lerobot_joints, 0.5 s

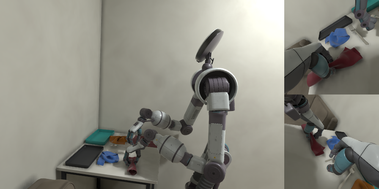R joints 21 22 -26 117 34 -78 -10, 537 -46 103, 0 0 -100, 69 73 0, 30, tips 21 33 153, 30 83 154, 5 83 154. L joints 3 12 -17 120 -10 -78 33, 508 149 26, 0 0 -100, -98 -21 0, 14, tips 22 -43 152, 30 -76 153, 6 -79 154. Torso joints 554. Base. Camera 266 1400 704, 16 -98 -14, -98 -17 6
{"right_j1.pos": 20.8, "right_j2.pos": 22.2, "right_j3.pos": -26.4, "right_j4.pos": 117.2, "right_j5.pos": 33.5, "right_j6.pos": -78.1, "right_j7.pos": -9.6, "right_grip.pos": 25, "right_thumb_x.pos": 21.1, "right_thumb_y.pos": 32.7, "right_thumb_z.pos": 153.3, "right_index_x.pos": 30.1, "right_index_y.pos": 83.1, "right_index_z.pos": 154.3, "right_middle_x.pos": 5.5, "right_middle_y.pos": 83.3, "right_middle_z.pos": 154.3, "left_j1.pos": 3.0, "left_j2.pos": 12.2, "left_j3.pos": -17.3, "left_j4.pos": 120.2, "left_j5.pos": -10.3, "left_j6.pos": -78.0, "left_j7.pos": 33.1, "left_grip.pos": 12, "left_thumb_x.pos": 22.0, "left_thumb_y.pos": -42.7, "left_thumb_z.pos": 151.7, "left_index_x.pos": 29.7, "left_index_y.pos": -75.8, "left_index_z.pos": 153.4, "left_middle_x.pos": 6.2, "left_middle_y.pos": -78.9, "left_middle_z.pos": 153.6, "t1.pos": 553.8, "forward.pos": 0.0, "left.pos": 0.0, "turn_left.pos": 0.0}

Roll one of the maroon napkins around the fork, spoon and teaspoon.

{"right_j1.pos": 20.8, "right_j2.pos": 22.2, "right_j3.pos": -26.4, "right_j4.pos": 117.3, "right_j5.pos": 33.5, "right_j6.pos": -78.1, "right_j7.pos": -9.6, "right_grip.pos": 25, "right_thumb_x.pos": 21.3, "right_thumb_y.pos": 32.6, "right_thumb_z.pos": 153.2, "right_index_x.pos": 30.1, "right_index_y.pos": 83.1, "right_index_z.pos": 154.3, "right_middle_x.pos": 5.5, "right_middle_y.pos": 83.4, "right_middle_z.pos": 154.3, "left_j1.pos": 3.7, "left_j2.pos": 12.2, "left_j3.pos": -17.1, "left_j4.pos": 121.8, "left_j5.pos": -9.9, "left_j6.pos": -80.2, "left_j7.pos": 32.4, "left_grip.pos": 7, "left_thumb_x.pos": 22.1, "left_thumb_y.pos": -46.9, "left_thumb_z.pos": 150.9, "left_index_x.pos": 29.7, "left_index_y.pos": -72.9, "left_index_z.pos": 153.0, "left_middle_x.pos": 5.8, "left_middle_y.pos": -77.4, "left_middle_z.pos": 153.1, "t1.pos": 553.7, "forward.pos": 0.0, "left.pos": -0.2, "turn_left.pos": 0.0}
